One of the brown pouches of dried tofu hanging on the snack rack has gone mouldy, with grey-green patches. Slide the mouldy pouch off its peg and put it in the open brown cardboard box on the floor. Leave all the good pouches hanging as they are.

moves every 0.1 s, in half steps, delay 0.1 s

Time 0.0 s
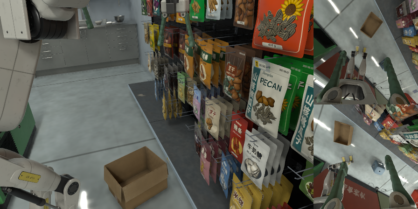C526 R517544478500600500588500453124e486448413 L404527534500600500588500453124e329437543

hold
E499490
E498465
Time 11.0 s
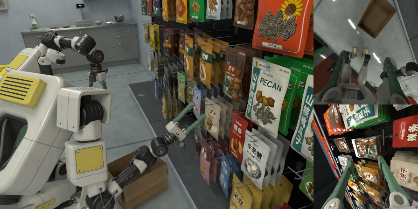C526 R543619482575438523559579518080e428692419 L408630542494599489589500453124e346548579

R560486523501500498500
R574482530
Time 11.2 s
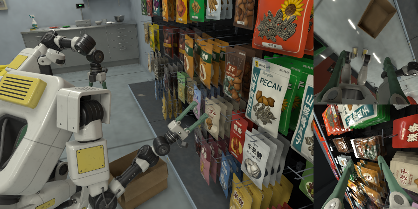C526 R550618485575438523560578518080e435693423 L408630542494599489589500453124e346548579

R577482529501500498500
R575480528501500498500
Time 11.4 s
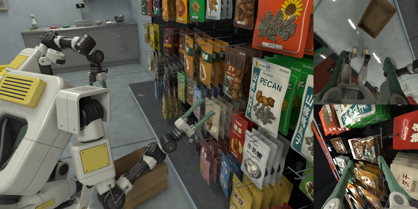C526 R556616487574437523560578518080e439693425 L408630542494599489588500453124e346548579

R575480528
R577482529501500498500
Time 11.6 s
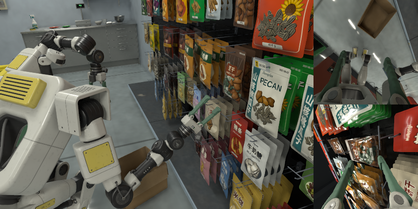C526 R564614490574436522561577518080e447692429 L408630542494599489589500453124e346548579

R573480527
R562474522
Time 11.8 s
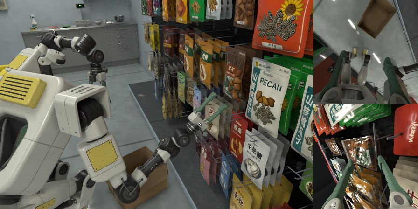C526 R572612493573435522562576519080e455690434 L408630542494599489589500453124e346548579

R551468518
R540470513500500500500
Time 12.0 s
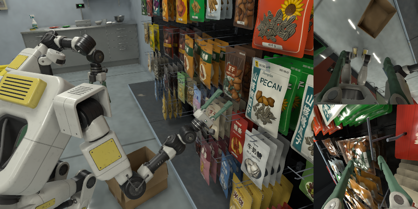C526 R579609495573435522562576519080e462688437 L408630542494599489589500453124e346548579

R528476510502500496500
R507484503505500489500
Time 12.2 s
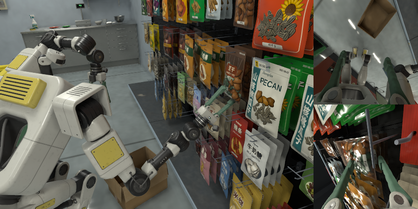C526 R582606497572435522563576519080e467686440 L408630542494599489589500453124e346548579

R488488497505500483500
R475492493507500479500
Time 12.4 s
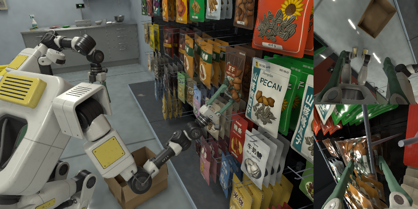C526 R583604497569431520566572520080e469685442 L408630542494599489588500453124e346548579

R469492491508500477500
R465494489506500476500
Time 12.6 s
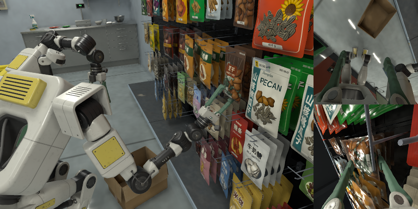C526 R579603496562423518573564523080e468686443 L408630542494599489588500453124e346548579

R464492489505500478500
R477494492504500486500
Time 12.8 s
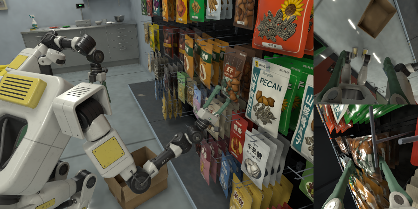C526 R575602495555419517578558524080e467686443 L408630542494599489589500453124e346548579

hold
hold
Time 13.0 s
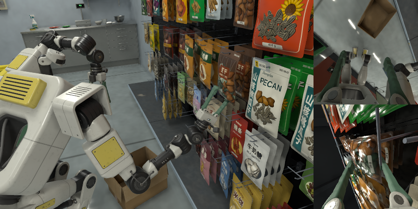C526 R574602494554417516579556524080e467686443 L408630542494599489589500453124e346548579

R500500500
R496498498500500500460
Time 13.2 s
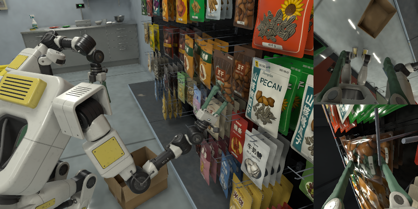C526 R574602494554417516579556524080e467686443 L408630542494599489589500453124e346548579

R494498499500500500460
R494500499500500500460
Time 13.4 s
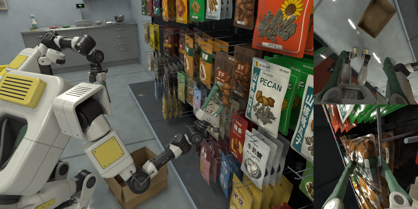C526 R574602494554417516579556524080e467686443 L408630542494599489589500453124e346548579

R494502498500500500460
R494500498500500500490
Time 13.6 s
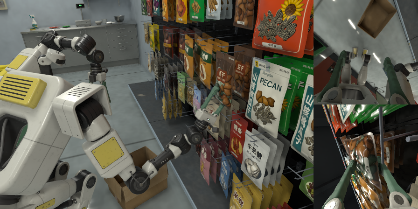C526 R573602494554417516579556524061e466687443 L408630542494599489589500453124e346548579

R494498498500500500490
R494496499500500500490
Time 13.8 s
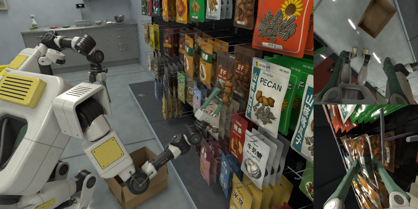C526 R572602494554417516579556524039e466687443 L408630542494599489589500453124e346548579

R492496499500500500490
R486492496500500500490
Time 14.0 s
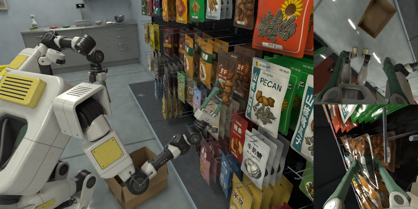C526 R572601494554417516579556524046e465687442 L408630542494599489589500453124e346548579

R479490493501500498490
R472488490502500496490
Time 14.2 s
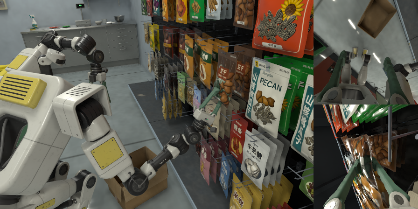C526 R570601493554417516579556524034e465687442 L408630542494599489588500453124e346548579

R467486490503500493490e491504485
R464486489503500488490e492504488
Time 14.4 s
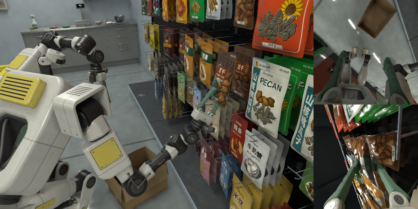C526 R567599492553416516580555524033e463688441 L408630542494599489588500453124e346548579

R462488488504500486490e488504493
R456488486504500485490
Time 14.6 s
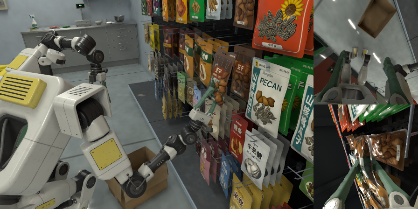C526 R562598490548413514583550525026e461689439 L408630542494599489588500453124e346548579

R454486487504500485490
R452486486505500483490
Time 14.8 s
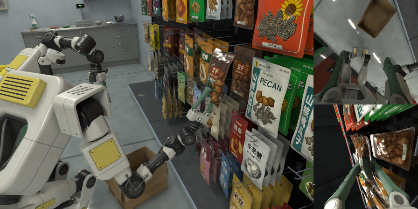C526 R558597489544411513585546526019e461689439 L408630542494599489589500453124e346548579

R450480485505500483500
R446476483506500481496
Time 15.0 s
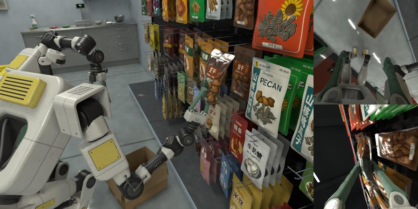C526 R551595487537408511588539527012e458690438 L408630542494599489589500453124e346548579

R444472483506500481500
R440468483505500483500
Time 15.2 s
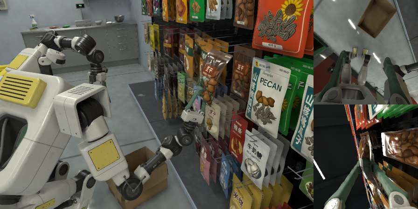C526 R547593486533406510590534527011e458690438 L408630542494599489589500453124e346548579

R438464482
R452470486502500494500
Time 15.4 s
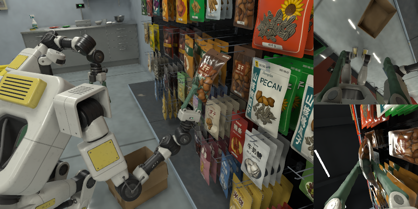C526 R541589484528404508592529528011e457690437 L408630542494599489588500453124e346548579

R477484492
hold
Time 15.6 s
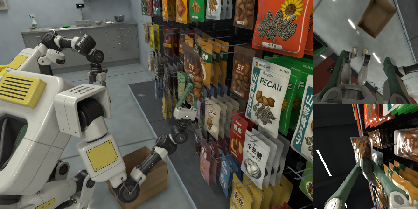C526 R536586483527404508592528528010e454691435 L408630542494599489589500453124e346548579

hold
hold
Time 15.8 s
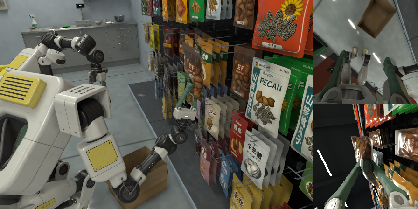C526 R536587483527404508592528528010e454691435 L408630542494599489589500453124e346548579

hold
hold
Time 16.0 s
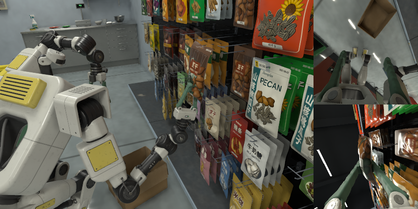C526 R536586483526404508592528528010e455691435 L408630542494599489589500453124e346548579

hold
hold
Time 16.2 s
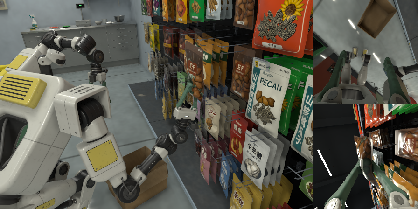C526 R536587483526404508592528528010e455691435 L408630542494599489589500453124e346548579

hold
hold
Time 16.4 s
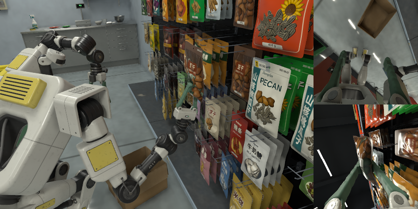C526 R536587483526404508592528528010e455691435 L408630542494599489589500453124e346548579

hold
hold
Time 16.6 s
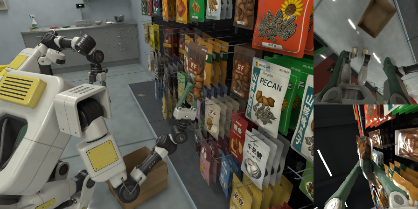C526 R536587483526404508592528528010e455691435 L408630542494599489589500453124e346548579

hold
hold
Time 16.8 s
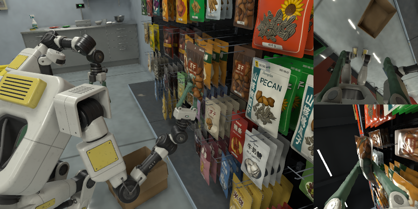C526 R536587483526404508592528528010e455691435 L408630542494599489589500453124e346548579

hold
hold
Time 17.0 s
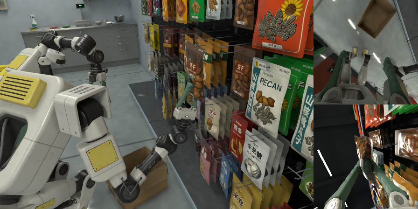C526 R536587483526404508592528528010e455691435 L408630542494599489589500453124e346548579

hold
hold
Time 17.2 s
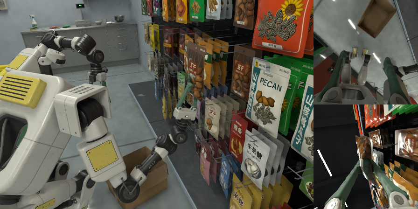C526 R536587483526404508592528528010e455691435 L408630542494599489589500453124e346548579

hold
hold
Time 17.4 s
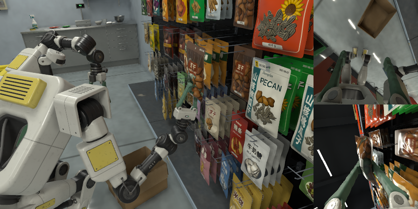C526 R536587483526404508592528528010e455691435 L408630542494599489589500453124e346548579

hold
hold
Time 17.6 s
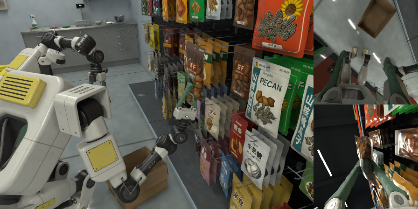C526 R536587483526404508592528528010e455691435 L408630542494599489589500453124e346548579

hold
hold
hold
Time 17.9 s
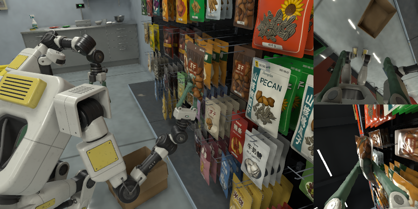C526 R536587483526404508592528528010e455691435 L408630542494599489589500453124e346548579

hold
hold
